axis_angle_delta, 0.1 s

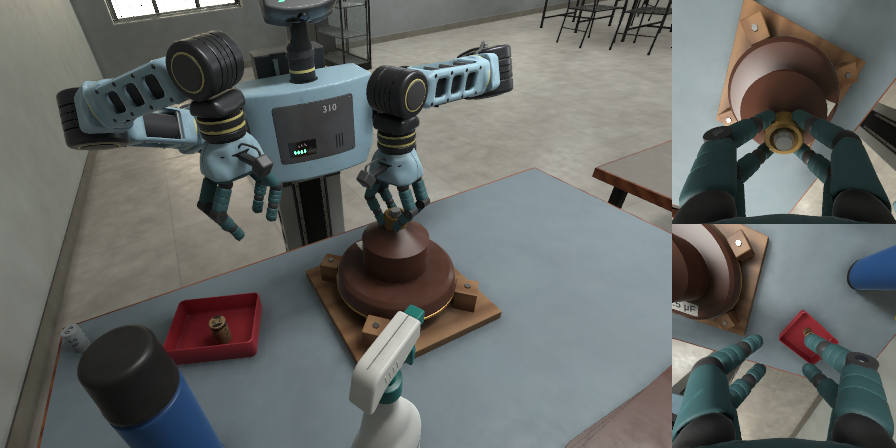R 463 -211 1146, 0 0 -100, 43 -90 0, 42, tips 19 -29 131, 19 29 131, -19 29 131, -19 -29 131. L 462 39 1071, 0 0 -100, -88 -47 0, 15, tips 19 15 130, 19 -16 130, -19 -16 130, -19 16 130. Base. Camera 958 -211 1459, -78 22 -58, 33 94 -9

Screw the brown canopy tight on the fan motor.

right position: 0.0 0.0 0.0; rotation: 1.00 0.01 0.00 0.1; gripper: 4.2; index: 0.0 0.0 0.0; middle: 0.0 0.0 0.0; ring: 0.0 0.0 0.0
left position: 0.0 -0.1 0.0; rotation: 0.00 0.00 -1.00 37.5; gripper: 0.0; thumb: -0.2 -1.5 -0.6; index: 0.4 2.6 -1.4; middle: 0.4 2.5 -1.3; ring: 0.4 -2.7 -1.5
base: 0.0 0.0 0.0
